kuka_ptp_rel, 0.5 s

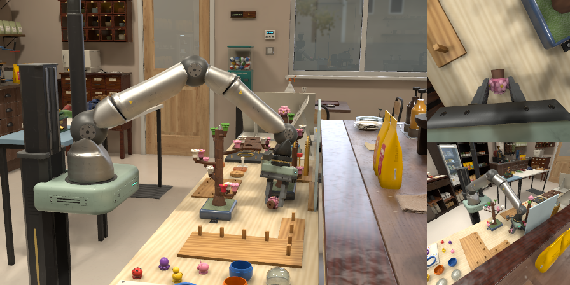R joints -21 56 -8 75 -7 60 -48, 623 112 25, -12 -26 -96, -92 39 0, 37. Torso joints 492. Camera 740 -1422 526, -20 96 -19, 98 20 0

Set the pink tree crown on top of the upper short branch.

PTP_REL {A1 10.42, A2 -12.96, A3 7.31, A4 8.82, A5 7.45, A6 -5.27, A7 -10.81}
GRIP(27.4)
